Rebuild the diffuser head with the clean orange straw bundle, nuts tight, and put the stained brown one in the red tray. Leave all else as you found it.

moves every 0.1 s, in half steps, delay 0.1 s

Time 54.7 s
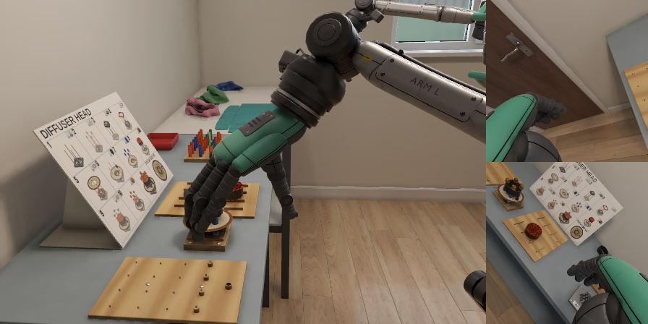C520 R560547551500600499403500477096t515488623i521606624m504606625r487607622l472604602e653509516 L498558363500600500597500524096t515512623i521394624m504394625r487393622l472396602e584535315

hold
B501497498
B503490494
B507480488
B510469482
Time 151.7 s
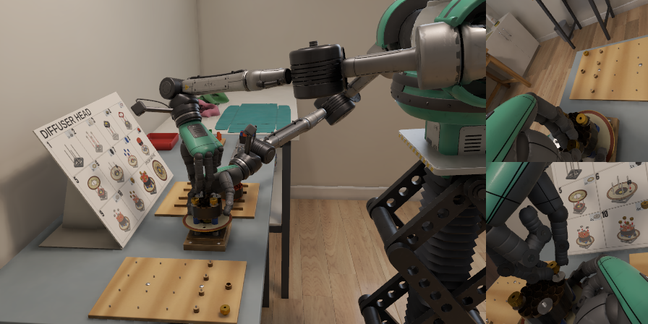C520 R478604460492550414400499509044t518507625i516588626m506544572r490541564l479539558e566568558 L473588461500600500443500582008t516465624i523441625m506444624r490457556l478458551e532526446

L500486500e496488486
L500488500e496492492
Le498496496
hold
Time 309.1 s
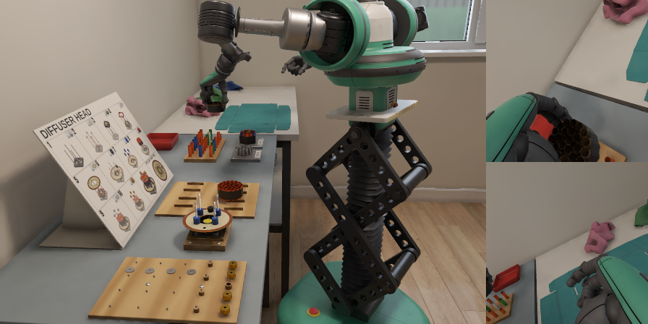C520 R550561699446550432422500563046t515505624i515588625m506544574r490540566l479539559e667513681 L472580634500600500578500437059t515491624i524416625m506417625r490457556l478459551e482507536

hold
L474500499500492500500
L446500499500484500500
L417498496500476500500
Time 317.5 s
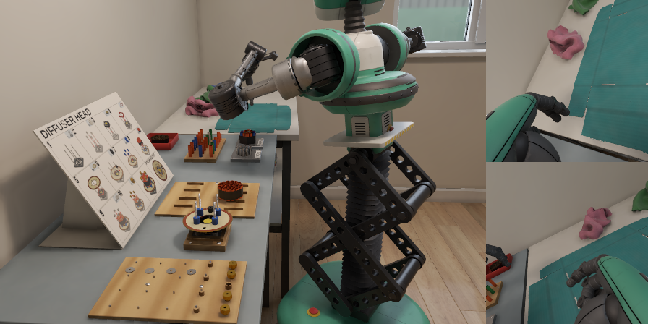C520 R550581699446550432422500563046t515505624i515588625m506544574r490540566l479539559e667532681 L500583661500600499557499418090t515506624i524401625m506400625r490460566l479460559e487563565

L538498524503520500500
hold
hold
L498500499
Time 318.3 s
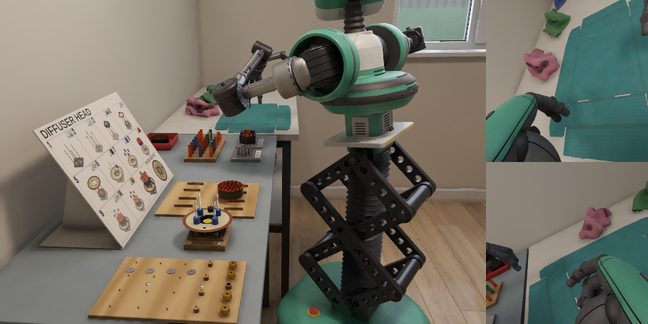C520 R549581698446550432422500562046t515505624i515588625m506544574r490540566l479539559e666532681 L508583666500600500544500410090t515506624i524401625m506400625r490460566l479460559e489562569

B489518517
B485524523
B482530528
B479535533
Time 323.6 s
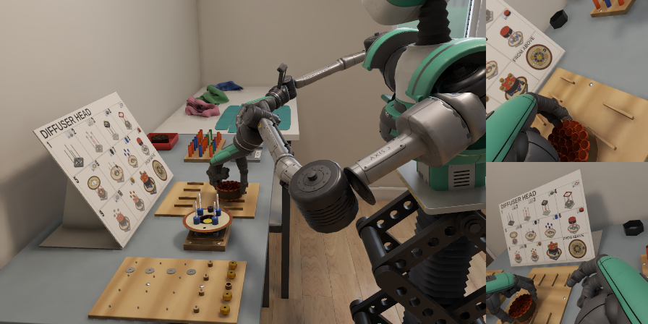C520 R505581552492550414400500509046t515505624i515588625m506544574r490540566l479539559e612532603 L488608503500600500585500448058t515489625i523417626m507416625r490460562l479461556e531573409

Lt501487498r500500497l500500498
Lt501485498i500505499m499508499l500500498
Li500505500r500499497l500499498
hold
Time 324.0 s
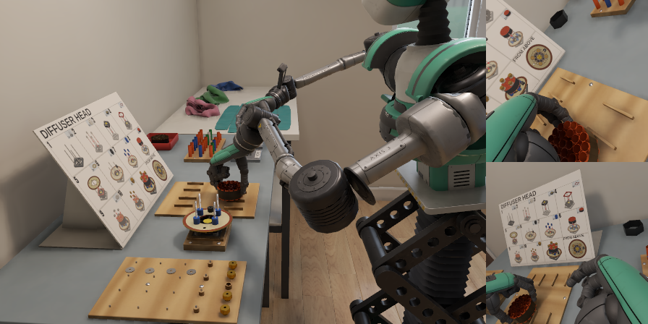C520 R505581552492550414400500509046t515505624i515588625m506544574r490540566l479539559e612532603 L488608503500600500585500448058t515490624i524418625m507418625r490460559l479460554e531573409

L501498498
Lr499499499l500499498
hold
hold
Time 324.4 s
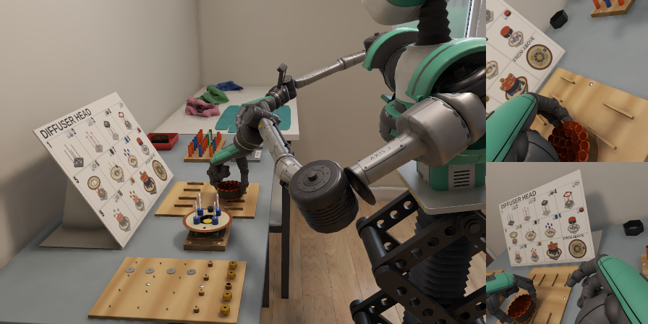C520 R505581552492550414400500509046t515505624i515588625m506544574r490540566l479539559e612532603 L488608503500600500585500448058t515490624i524417625m506417625r490459557l478459552e531573409

L501478498r500499499e493486499
L500456497e487478500
L498438490e485474496
R498500496 L496434481e488474490
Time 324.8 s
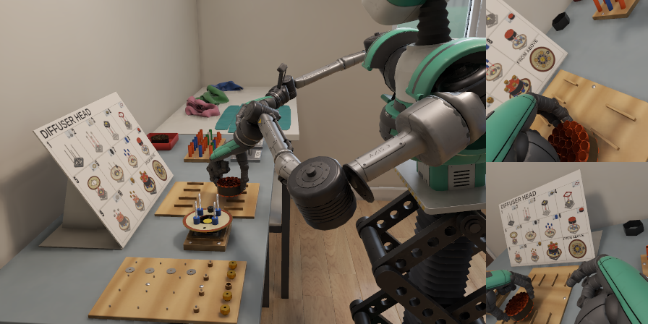C520 R505581552492550414400500509046t515505624i515588625m506544574r490540566l479539559e612532603 L488602503500600500585500448058t515490624i524417625m506417625r490458556l478459551e529570408

R491502474 L490424465500498500500
R482504450 L487420450500496500500
R471508423 L481430429501488498500
R464510407 L477448413500480497500
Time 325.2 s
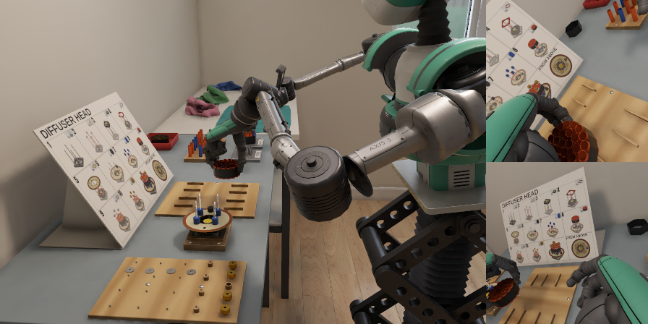C520 R503582547492550414400500509046t515505624i515588625m506544574r490540566l479539559e609533603 L487589496500600500586500449058t515490624i524417625m506417625r490458556l478459551e528566404

R461514397 L475472403498472499500
R460512398 L474488400500468500500
R462510402500502500500 L475498403500466500500e523492438
R464508407 L476500407498468499500
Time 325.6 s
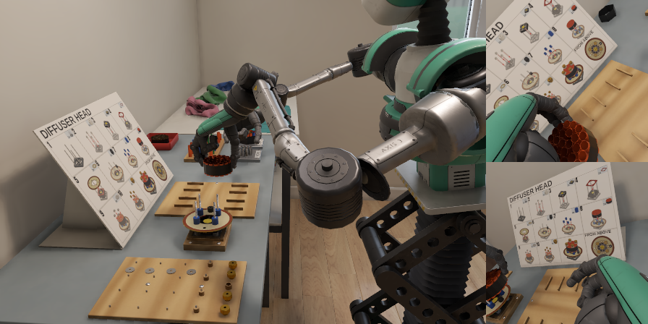C520 R496584527493550413400500508046t515505624i515588625m506544574r490540566l479539559e597542603 L482582477500600500594500466058t515490624i524417625m506417625r490458556l478459551e531563392

R465508411e423524482 L479500419498472499500
R464510412 L483502433498478499500
R463510411 L487506450499484502500
R462514405 L493518471499490502500
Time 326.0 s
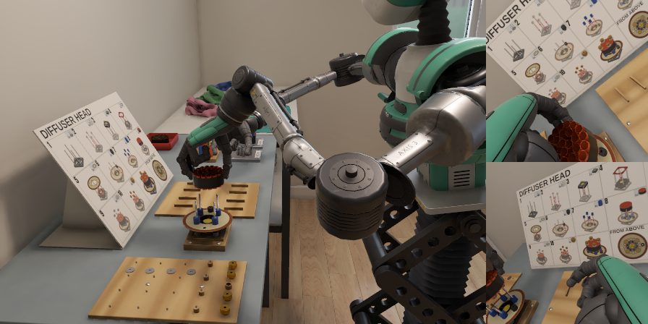C520 R489586507493549413400500508046t515505624i515588625m506544574r490540566l479539559e581548599 L478582460501600500599499485058t515490624i524417625m506417625r490458556l478459551e536562383

R463516401 L498520487500494500500
R466520398 L498512496
R473526399e439568433
R480534400e448568428
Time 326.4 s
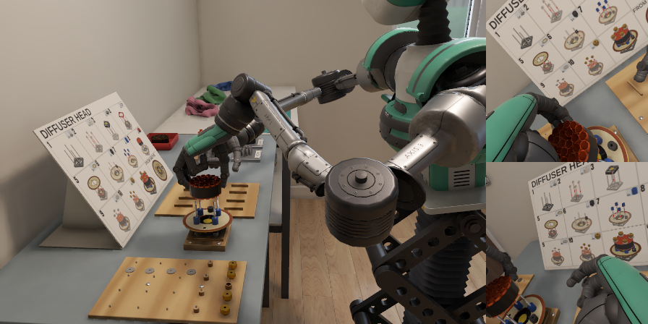C520 R481590484493549413400501508046t515505624i515588625m506544574r490540566l479539559e563565585 L477585456500600500600500491058t515490624i524417625m506417625r490458556l478459551e538563380

R486538405502502501500e458564428
R490538416e469556432
R493538437e481544445
R497538461e493532462
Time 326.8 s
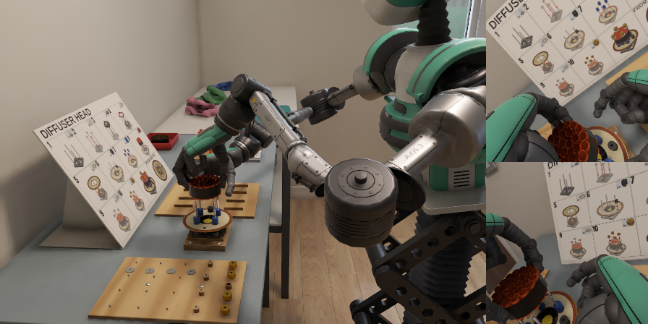C520 R478597467493550414400500509046t515505624i515588625m506544574r490540566l479539559e557574574 L477585456500600500600500491058t515490624i524417625m506417625r490458556l478459551e538563380

R498532480
R501522493
R500514500
R500510500
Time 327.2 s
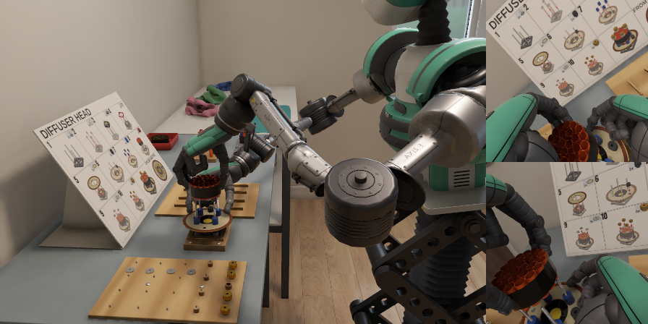C520 R478604461492550414400500509046t515505624i515588625m506544574r490540566l479539559e557579569 L477585456500600500600500490058t515490624i524417625m506417625r490458556l478459551e538563380

R500510500t499500500i500501500
hold
hold
Rt497500500i499501500
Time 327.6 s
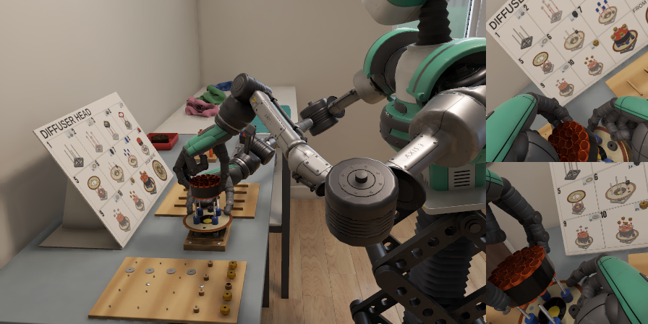C520 R478604461492549413400500509046t518505625i516588625m506544574r490540566l479539559e557580569 L477585456500600500600500490058t515490624i524417625m506417625r490458556l478459551e538563380

hold
Rt496500500i498501500 L501502498500498500500
L501504498500494500500
Rt495500500 L501504498500492500500
L500504500500490500500
Rt495500499i498502500 L500506500500492500500
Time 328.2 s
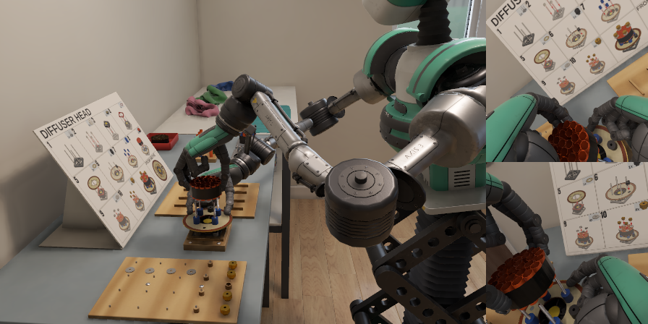C520 R478604461492549413400500509046t517505625i515588625m506544574r490540566l479539559e557580569 L477585455500600500600500495058t515490624i524417625m506417625r490458556l478459551e537563381

Rt494500499 L500508500
L500508497
L498508499
L498510499
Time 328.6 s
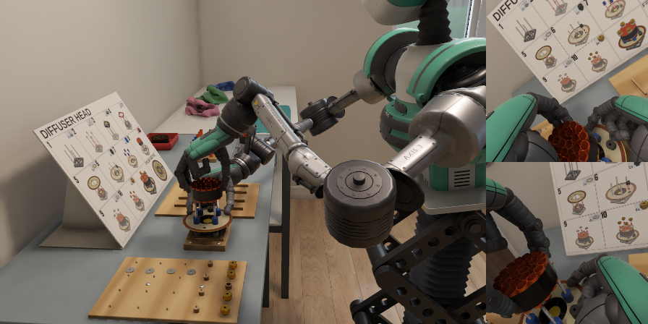C520 R478604461492549413400500509047t516505624i515589626m506544574r490540566l479539559e557580568 L477587455500600500600500497058t515490624i524417625m506417625r490458556l478459551e538564381

Rt494500500 L500510500
L498508499
hold
hold
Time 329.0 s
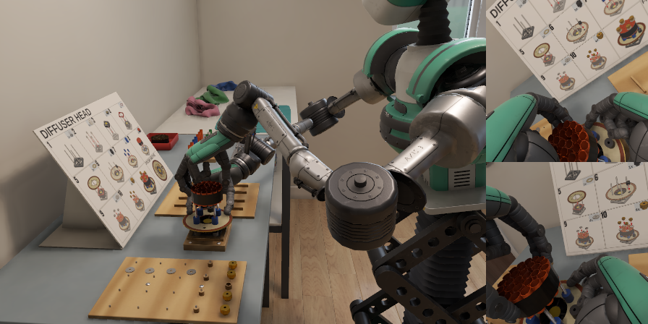C520 R478604461492549413400500509046t516505624i515589626m506544574r490540566l479539559e557580568 L477589455500600500600500497058t515490624i524417625m506417625r490458556l478459551e538565381

hold
Rt493499499 L500506500
L500514500
Ri499501499 L500524500
L500528500
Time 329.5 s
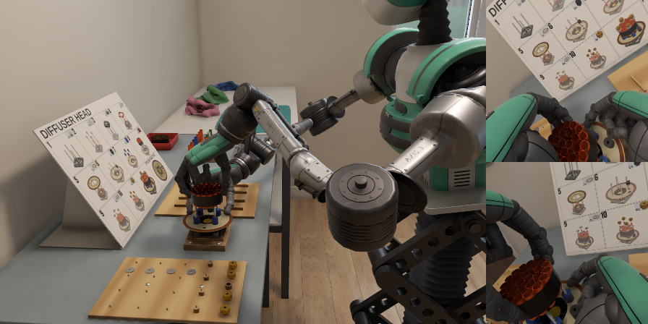C520 R478604461492549413400500509047t516505624i515589626m506544574r490540566l479539559e557580568 L477590455500600500600500497058t515490624i524417625m506417625r490458556l478459551e539566380

L500526500
L497520500
Rt494500500 L498516499
L500512500t502486499r500499499
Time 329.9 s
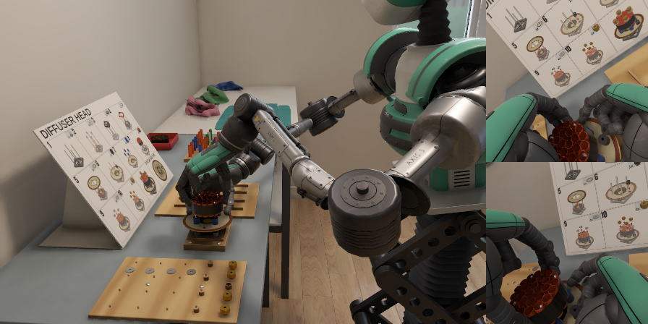C520 R478604461492549413400500509047t516504624i515589625m506544574r490540566l479539559e557580568 L477595455500600500600500497058t515490624i524417625m506417625r490458556l478459551e540567380

L500508500
Rt495499500 Lt501489500i500505500m500507499r500499500
Lt500496500i500502500m500502500r500501500
Rt495499500i499500500 Lt499500500i500499500m500499500
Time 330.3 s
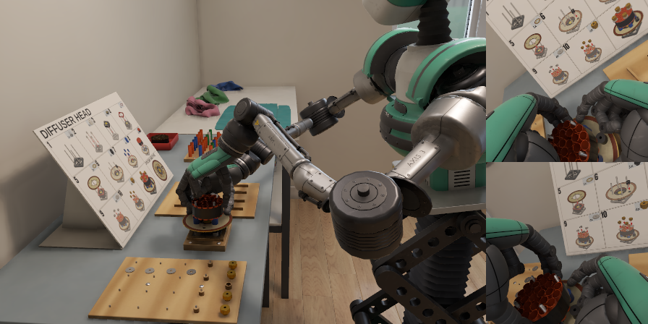C520 R478604461492549413400500509047t516505624i515589625m506544574r490540566l479539559e557579568 L477597455500600500600500497058t516490624i524417626m507417625r490457556l478459551e540568380

Rt496499500 Lt499501500i500498500m500498500
Lt499501500i500498500m500498500
Lt500502500i500497500m500497500
Rt496499500 Lt500505500i500495500m500495500r500500502l500501501
Ri499500501 Lt500507500i500493500m500493500r500500504l500501503
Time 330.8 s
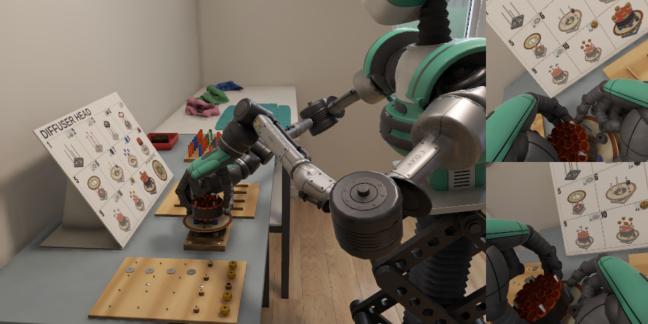C520 R478604461492549413400500509047t517505624i515589625m506544574r490540566l479539559e557579568 L477597455500600500600500497064t515493624i524414626m507414625r490458556l478459551e540568380

Li500494500r500499505
Rt497499500 Lt500503500r500501506l501501506
Ri499501500 Lr500500504
Ll500500502
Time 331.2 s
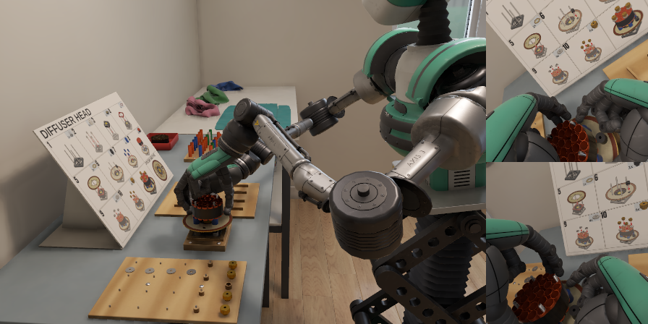C520 R478604461492549413400500509046t517505625i515588626m506544574r490540566l479539559e557580568 L477597455500600500600500497076t515499624i524408626m507408625r490459562l479460556e540568380

Lr500500502l500500502
hold
Ll501501502
Rt497498499i498502499 L500498500r500501501
L500482500r500501501l500500501
L497464500
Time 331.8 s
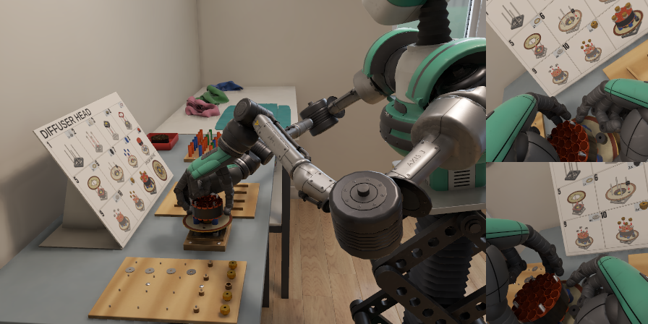C520 R478604461492549413400500509047t517505625i515589626m506544574r490540566l479539559e557580568 L477597455500600500600500497077t515499624i524408626m507408625r490459565l479461559e540567380

L497448500e486476504
Ri498501499 L500444500
L500448500
Rt498499500 L500460500
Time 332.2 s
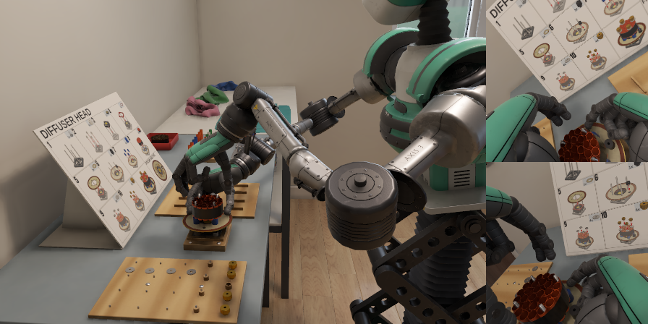C520 R478604461492549413400499509047t517504624i515589625m506544574r490540566l479539559e557579568 L477587455500600500600500497077t515499624i524408626m507408625r490460566l478461560e538564381

L498478499
L498492499
Rt498500500
hold
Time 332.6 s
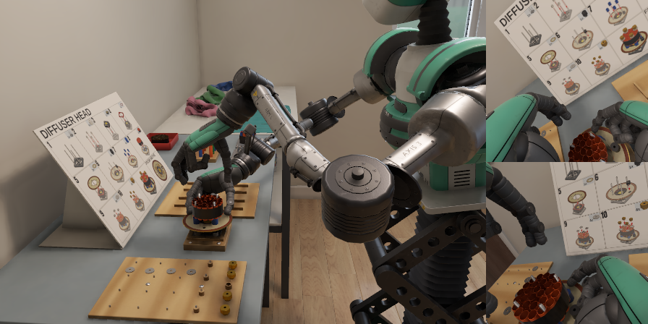C520 R478604461492549413400499509047t517504624i515589625m506544574r490540566l479539559e557579568 L477582455500600500600500497077t515499624i524408626m507408625r490460566l478461560e537562381

hold
Ri498501500
hold
hold
Rt499501501i499500501 L497502500
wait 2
L500500500
Rt498500499 Lm500501500
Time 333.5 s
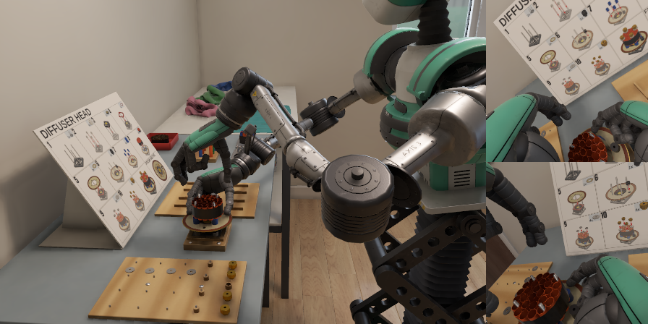C520 R478604461492549413400499509047t518505625i515589626m506544574r490540566l479539559e557580568 L477582455500600500600500497077t515499624i524408626m507408625r490460566l478461560e536562382

Lt500503500i498496500m499512499
Ri498500499 Lt500508500i495491500m498532484
Lt500511499i493488499m499545461
Lt500510499i493491498m500535454
Lm501517470
